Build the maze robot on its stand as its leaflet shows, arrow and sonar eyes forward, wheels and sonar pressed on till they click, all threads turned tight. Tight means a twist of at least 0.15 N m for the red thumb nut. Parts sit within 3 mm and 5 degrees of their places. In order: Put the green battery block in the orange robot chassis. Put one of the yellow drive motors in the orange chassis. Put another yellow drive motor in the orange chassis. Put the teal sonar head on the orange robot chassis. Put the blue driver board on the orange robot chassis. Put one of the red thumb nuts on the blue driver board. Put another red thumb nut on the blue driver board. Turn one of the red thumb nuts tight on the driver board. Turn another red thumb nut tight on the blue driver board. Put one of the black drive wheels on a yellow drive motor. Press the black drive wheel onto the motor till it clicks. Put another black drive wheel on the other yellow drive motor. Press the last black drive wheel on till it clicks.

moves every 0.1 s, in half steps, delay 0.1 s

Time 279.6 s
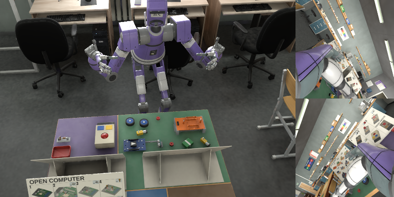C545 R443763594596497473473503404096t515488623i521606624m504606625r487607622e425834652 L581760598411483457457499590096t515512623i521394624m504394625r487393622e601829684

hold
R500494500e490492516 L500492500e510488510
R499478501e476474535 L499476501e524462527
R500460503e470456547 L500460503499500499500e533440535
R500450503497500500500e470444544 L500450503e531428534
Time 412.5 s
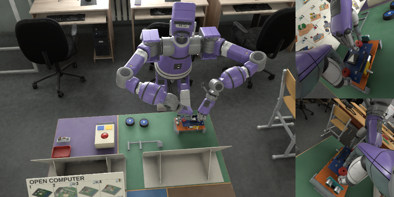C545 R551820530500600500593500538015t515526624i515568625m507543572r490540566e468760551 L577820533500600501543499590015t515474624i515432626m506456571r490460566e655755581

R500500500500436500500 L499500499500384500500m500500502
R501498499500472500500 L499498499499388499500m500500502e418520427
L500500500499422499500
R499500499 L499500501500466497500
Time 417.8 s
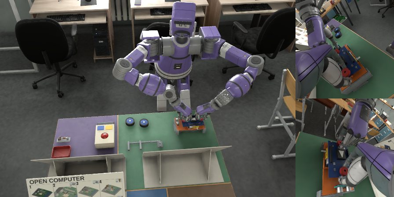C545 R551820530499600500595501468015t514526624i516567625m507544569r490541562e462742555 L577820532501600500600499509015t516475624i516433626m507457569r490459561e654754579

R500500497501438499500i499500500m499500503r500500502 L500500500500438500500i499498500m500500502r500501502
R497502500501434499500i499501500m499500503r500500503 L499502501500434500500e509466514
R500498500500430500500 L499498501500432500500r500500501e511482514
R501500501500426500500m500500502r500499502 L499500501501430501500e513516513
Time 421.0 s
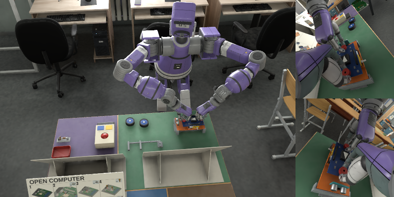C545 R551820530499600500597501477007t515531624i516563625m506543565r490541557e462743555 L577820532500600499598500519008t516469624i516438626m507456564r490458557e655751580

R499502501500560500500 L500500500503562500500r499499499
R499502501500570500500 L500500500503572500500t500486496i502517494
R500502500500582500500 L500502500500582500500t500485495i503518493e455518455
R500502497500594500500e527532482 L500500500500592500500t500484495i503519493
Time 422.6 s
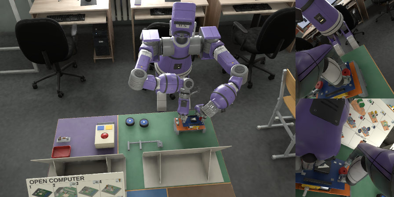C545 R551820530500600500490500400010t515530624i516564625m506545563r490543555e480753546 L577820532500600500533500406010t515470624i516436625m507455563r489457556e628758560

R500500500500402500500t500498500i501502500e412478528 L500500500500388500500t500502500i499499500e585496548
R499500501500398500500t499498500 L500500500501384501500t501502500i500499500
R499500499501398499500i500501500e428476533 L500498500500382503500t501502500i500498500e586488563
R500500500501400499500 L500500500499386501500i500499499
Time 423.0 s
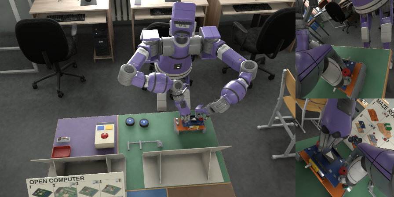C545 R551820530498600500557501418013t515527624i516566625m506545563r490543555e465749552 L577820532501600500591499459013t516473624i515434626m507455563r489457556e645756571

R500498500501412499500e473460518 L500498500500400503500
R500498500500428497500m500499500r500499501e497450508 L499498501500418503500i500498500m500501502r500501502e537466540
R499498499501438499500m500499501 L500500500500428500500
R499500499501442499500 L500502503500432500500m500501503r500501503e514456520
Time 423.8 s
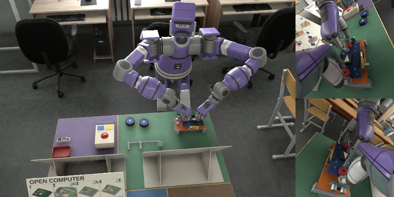C545 R551820530500600500600500499013t514527624i516566625m506544565r490542558e462750554 L576820533500600501579499562014t516473624i515432625m507456566r489458559e656746583

R500500500500428500500i499501500m500499507r500499505 L503500497500416500500
R501500501500418500500m500498504r500499505 L503498497499406499500t499500500
R500502500500408500500m500499503 L500498497499394499500m500500502r501500502
R500500500500420500500m500500502r500499503 L497500497499388499500t500501500r501500503
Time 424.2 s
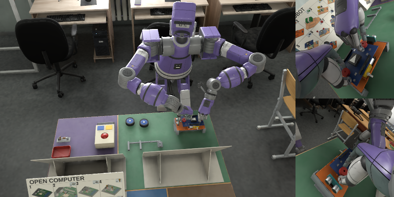C545 R551820530500600500585500553014t515526624i515568625m506542571r490541564e470758550 L577820533500600501526499597014t515473624i515432625m507456569r490459561e654755579

R501500499500454500500 L499500499499382499500m500500502r500500504e419526425
Rm500501502 L500500500499402499500m499500502
L500500500500444497500m499500502r500500502
R499500501500500500500 L500500500500482497500m500500502
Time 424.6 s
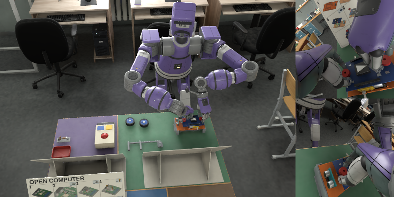C545 R551820530500600500573500569014t515526624i515568625m507543574r490540566e475760548 L576820532499600500462500593015t516474624i515432625m506457571r490459565e642760568

R501500501 Lm500500502
Lm500500502
Lm500500502
Rt500501500i500498500 Li500502500
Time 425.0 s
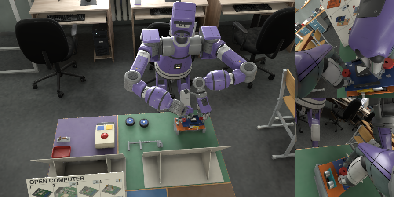C545 R551820530500600500572500569014t515526624i515568625m507543574r490540566e475760548 L577820532500600500462500592015t516474624i515432625m506457573r490459565e641760568

Rt500504500i500495500 Lt500497500i500504500
R500500500500502500500 L500502500i500505500
Rt500504500i500496500 L500502500500502500500i500505500
R499502499500508500500t500501500i501496499e493492501 L500502500500508500500t500497501
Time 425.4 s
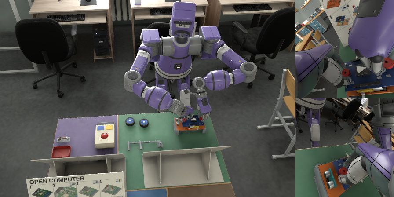C545 R551820530500600500573500568010t515529624i515564626m507543574r490540566e475760548 L577820532500600500462500593011t516472624i515436626m506457574r490459565e641760568

R499502499499538501500t501508498i502490497m500500498r500501498e469486511 L500500500500544500500i499500500e534486525
R499502499499574501500t501515495i502483494m500500497r500500497 L500500500501586499500t499501500i500502499
R499500499500596500500t502516495i503482494m500500497e432470528 L500500503500608500500t499495498i501509498m500500499e574478568
R499500499499598499500t502516495i503481494m500500497r500500497 L501502501501610501500t499489496i502514496m500500497r500500497
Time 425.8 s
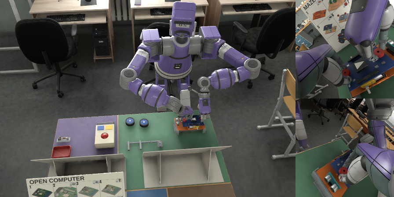C545 R551820530499600500595501531007t515531624i515563625m507544571r490540563e466756552 L577820532501600500510500599010t516472624i515436625m506457574r490459565e651757576

R499500499499588499500m500500497r500500497e466438520 L501500501501602501500t500483495i503519494e547468549
R499500499499576499500m500500497 L501500501500590503500t500483495i503519493m500500497r500500497e527462532
R497500500500568500500m500500497r500501497e492464509 L501500501500578503500i503520493m500500497r500500497
R499502501500566500500 L503500500501574501500m500500497
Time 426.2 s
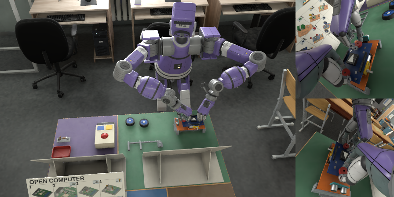C545 R551820530499600500597501476007t515531624i516563626m507544568r490541560e461745555 L576820533501600500569499572008t515470624i515437625m507456570r490459562e657750583

R499502501500564500500t502515495i502483494m500500497r500501497 L501500499500572500500m500500497r500500497
R500502500500562500500 L501500499500570500500t501484495m500500497r500499497e493514490
R499502499500566500500m500500497r500501498 L503502497500576500500
R499500499497572500500 L501502499501584501500m500500497r500499498
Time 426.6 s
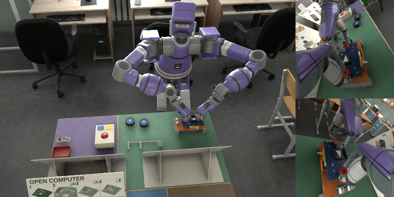C545 R551820530500600501577501436007t515531624i516563625m507544565r490542557e461748555 L577820532501600500596499529008t515470624i515437625m507456567r490458558e655751581

R499500499497580500500 L500500500501592501500
R501502499499590501500m500501499r500501499 L500502500501602501500m500500497r500499498
R501502499500596500500e575520467 L501502499500610500500
R500502500500600500500 L501502499501616499500
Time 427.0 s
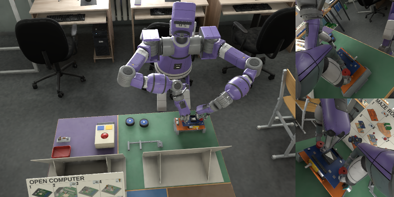C545 R551820530500600500526500403008t516530624i516562625m507544563r490543556e470754550 L577820532500600499592500461008t515470624i515437625m507456563r490457556e647758572

R499502499499598501500t502517495e589518473 L500502500501620499500m500499499e408504434
R500500500500566503500 L500502500501620499500
R500500500500528503500 L500500500500614497500e411494451
R500502500500506500500 L499500499500578497500
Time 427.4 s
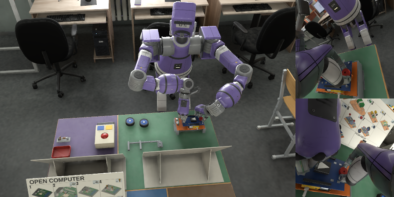C545 R551820530500600500479500402008t515530624i516562625m507545563r490543555e482757546 L577820532499600500535500406009t515470624i515438625m507455562r490457556e629759561

hold
hold
hold
R500500500500498500500t503514496i502487496 Lt501486496i503515495
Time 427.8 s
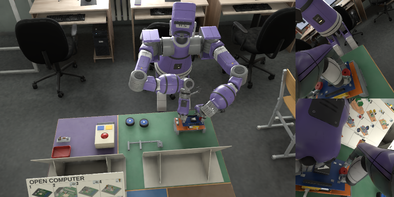C545 R551820530500600500478500402008t515530624i516562625m507545563r490543555e483757546 L577820532500600500521500402009t515470624i515438625m507455562r490457556e626759559

R500498500500488500500t501505499i501495499 L501498499500490500500t500495499i501506499
R499498499501450501500t500499500i500501500 L501498499500452500500t500501500i500499500
R501500499501412501500e421476523 L500500500500410500500e567500535
R500500500500388500500t499498500i500501500 L500500500500388500500t501502500i500499499
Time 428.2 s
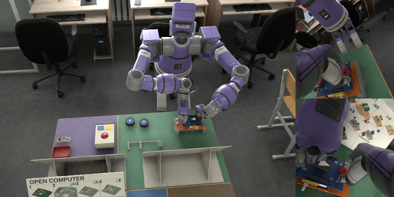C545 R551820530499600500510501400011t516529624i516564626m507545563r490543555e475755548 L577820532501600500549500413011t515471624i515436626m507455562r490457556e632759562

R500500500500384497500t499498500i500502500e408472538 L500500500500382500500t501503500i500498500e591492559
R499500501501394499500t499498500 L500500500500394503500i500498500
R499500501501402499500i500502500e460456523 L500500500500402503500
R500500500501412499500 L500500500500412503500
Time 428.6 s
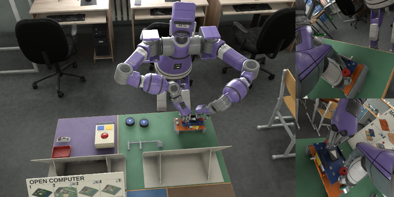C545 R551820530498600500576501435014t515526624i515566626m507545563r490543555e461749554 L577820532501600500596499471014t516474624i515434625m507455562r490457556e648758573

R499500499501424499500 L500500500499424501500i500498500m500501503r500501503e543478542
R500500497501434499500 L500500500499434501500i499498500e528466531
R501500496501438499500e500518497 L500500500500436500500
R500500497501436499500m500499503r500499503 L500500500500434500500i499497500m500500501
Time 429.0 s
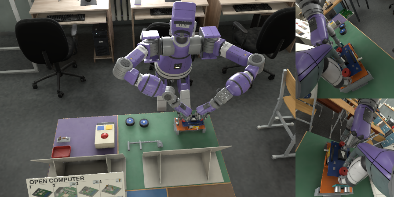C545 R551820530499600500598501480015t515526624i515567626m507545563r490543555e462744554 L577820532501600500597499522014t516474624i515433625m507456565r490458558e655752580

R497500500501432499500m500499505r500499505 L499500501500434500500
R500498500500430500500i500501500m500500506r500498506 L500500503500432500500e513490516
R501500501500426500500m500500506r500499505 L500500503500428500500
R501500501500422500500m499500505r500499505 L500500500500422500500i500501500m500500502r500501501
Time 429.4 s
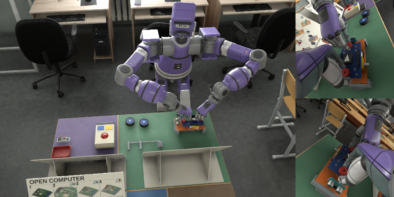C545 R551820530499600500596501528015t515526624i515568626m507544569r490541562e465754552 L577820533501600501576499565015t516474624i515431625m507456566r490458559e657749583

R500500500501420499500m499499504r500499504e558524476 L500500497499420501500
R501500499500412500500m500500502 L499500496499412501500m500500502r500501503
R501500499500400500500m500500502 L500500497499398499500t499500500m500500502r500500503
R500502500500386500500e605506474 L499500499499386499500m499500505r500500504e436524434
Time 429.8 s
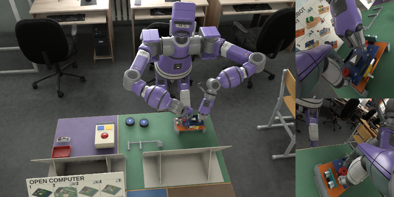C545 R551820530500600500561500580015t515526624i516568626m506543573r490540566e479759547 L577820532500600501523499597015t515474624i515432625m507456568r490459561e653755579

R500502500499384501500 L499500499499382499500r500500503
R501500499499406501500 L499500499499406499500m500501503r500500503
R501500499500454503500 L500500500500452497500m500500502
L501500501
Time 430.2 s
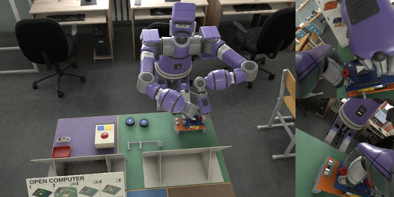C545 R551820530501600501503499600015t515526624i516568626m506543574r490540566e495760544 L577820532500600500462500593015t515474624i515432625m506457572r490459565e641759568

R497500500497498503500 Lm500499502
hold
R500500500
Rt500504500i500494500 Lt500496500i500505500r500501501
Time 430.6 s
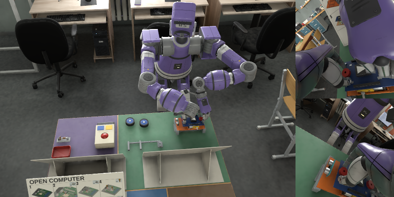C545 R551820530500600500502500600015t515526624i516568626m506543574r490540566e495759544 L577820532500600500461500592015t515474624i515432625m507457574r490459565e641759568

R500500500500502500500 L500500500500502500500
Rt500504500 Li500505500
R500500500500504500500t500501500i500497499 L500500500500502500500t501500500i500501500e500494500
R501502499500528500500t501507498i501490497m500500499r500500499e479496501 L500500500500526500500t501493498i501508498m500500499r500499498e521486516
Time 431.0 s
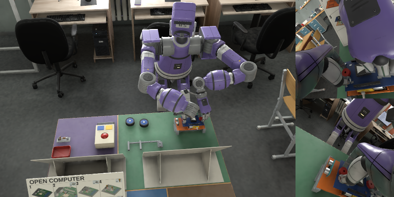C545 R551820530500600500504500600009t515529624i515564626m506543574r490540566e495759544 L577820532500600500462500593010t515471624i515436626m507456574r490460566e641759568

R501502499500570500500t501514496i502484495m500500497r500500497 L500500500500570500500t501486496i502514495m500500497r500500497
R499500499499602499500t502517495i503482494e405498513 L500502500501604501500t501483495i503517494r500500497e576480565
R499500499499616499500m500500497r500500497 L500500500501618501500m500500497r500500497
R499500499501610499500t502517495i503481494m500500497r500500497e400488527 L500500503501610501500t501483495i503516495m500500497r500500497e551472556
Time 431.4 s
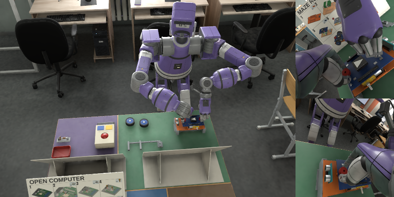C545 R551820530499600499560501580007t514531624i516563625m506543571r490540563e479759547 L577820532501600501523499597008t515469624i515437625m507456571r490460563e653755578

R499500499501598499500m500500497 L500502503500598503500m500500497r500500497e528462537
R499500499499588499500m500500497r500501497 L500502503500586503500m500500497r500500497
R500500500499578499500t503514496i502483494m500500497r500501497 L500502500500578503500i502517494m500500497r500499497
R499502499499572499500t502511497i501487496m500500497e462462518 L501502499501572501500
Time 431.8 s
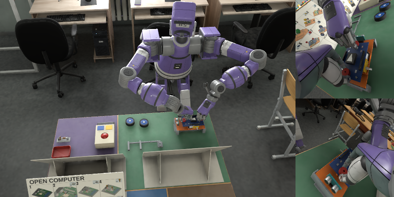C545 R551820530499600500596501528007t514531624i516562626m506543567r490541559e465754552 L577820532500600500576499565007t515469624i516437625m507456567r490459559e656747583

R499502499499570499500t502509498i500489497m500500497r500501498 L500500497500568500500m500500497r500499498e493514490
R499502499500568500500t502507498i501491497r500501498 L500500500500566500500e499546493
R499502499500564500500t501506499i501492498m500501498r500501499 L500502500500566500500e494560489
R499502501500560500500t501504499i501494498m500501500e494476506 L500502500500562500500m500499498r500499499e494536492
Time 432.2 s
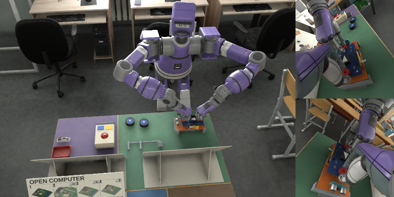C545 R551820530499600500598501480008t516530624i516563626m506544564r490542556e462743554 L577820532500600500597500522007t515469624i515437625m507456564r490459557e655754581

R499502501500560500500t501506498i501493498r500500501 L500500500500562500500
R499502501501566499500t501507498i501492498 L500500500500566500500
R500502500500578500500t501509498i501489497 L500502500500578500500
R500502500499590499500t501513496i502485495m500500499r500501499 L500502500500588500500
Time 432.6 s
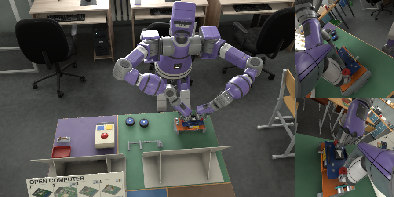C545 R551820530499600501578501438008t515530624i516563626m506544564r490542557e461746554 L577820532500600500597500474008t515469624i515437625m507455563r490458556e649759575

R501502499497600500500t502515495i503483494e542534474 L500502500501600499500
R500502497500612500500 L500502500501610499500e416502439
R501502499499616501500t502517495i502483494 L500502500499614499500e409490441
R500500500499616501500t503519494i502483494m500501499 L501502499499614499500
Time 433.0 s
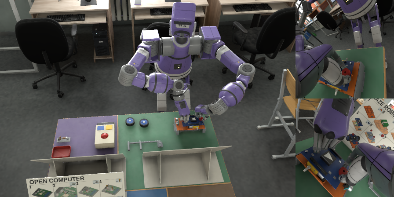C545 R551820530501600501515501401008t514530624i516561625m506544563r490543556e474752549 L576820532499600500553501415008t515469624i515437625m507455563r490458556e633760563

R500500500499582501500 L501502499500580497500e438490469
L500502500500534497500
R501500501500508503500
R501500501
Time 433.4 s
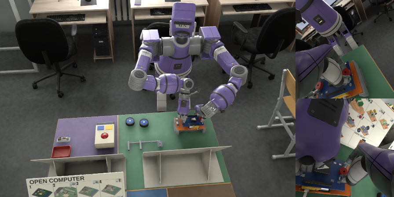C545 R551820530500600500478500402008t514530624i517561625m507545562r490543556e483755546 L576820532500600500520500402008t516469624i515437625m507455563r490458556e626759559

hold
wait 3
R501502501t506519494
hold
hold
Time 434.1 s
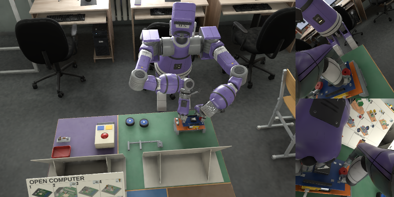C545 R551820530500600500478500402008t514530624i516562625m507545562r490543556e483755546 L576820532500600500520500402008t516469624i515437625m507455563r490458556e626759559

R500500500500498500500t504516496i501486496 L501500499t500486496i503515495
R500498500500490500500t501506498i500494498 L501498499500490500500t500494498i501506498
R500498500500454500500t499500500i501500500e459482510 L501500499500454500500t500501500i500499500
R500500500500416500500t499498500i501501500 L500500500500416500500
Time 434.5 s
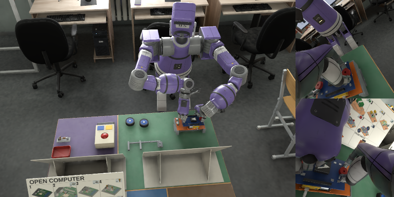C545 R551820530500600500484500401009t515530624i516563626m507545562r490543556e480754547 L577820532500600500526500403009t515469624i516436625m507455563r490458556e628759560

R500500500501394499500t499498500i501501500e408474533 L500500500499394501500t501502500i500499500e584498547
R500500500501388499500t499498500i500501500 L500500500499388501500t501502500i500498500
R499500501501388499500t499497500i500502500 L500500500499388501500t501502500
R499502501501390499500t500498500e458454528 L500500500500390503500i499498500e576486562
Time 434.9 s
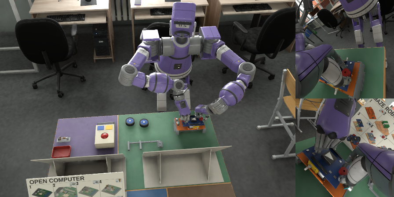C545 R551820530499600500554501416013t514527624i516565626m507545562r490543556e464749553 L577820532501600500584499445013t515472624i516434625m507455563r490458556e645759570

R500500500501406499500t500499500i500501499 L500500500500408503500
R500500497501430499500 L500500500500430503500m500500501
R500500497501442499500 L500500500499440501500
R499498496499442499500i500501500m500499503r500499502e500512497 L499500499500440500500e521466524
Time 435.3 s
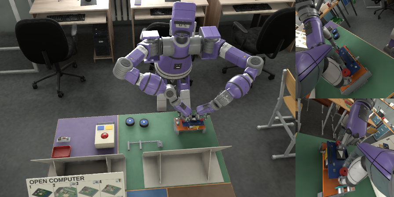C545 R551820530499600500593501463015t514526624i516566625m507545562r490543556e463740555 L577820532500600500600500504013t515473624i515434625m507455563r490458556e654755579

R500500497499438499500i499501500m500499506r500498506e489560497 L499500499500438500500i500498500
R500502500500432500500t501500500r500497507e490588496 L500500500500434500500
R500500500501430499500i499501500m500500506r500498506e507586493 L500500503500432500500e511484514
R500498500501428499500m500499505r500499504 L499500501500430500500i500498501e514520514
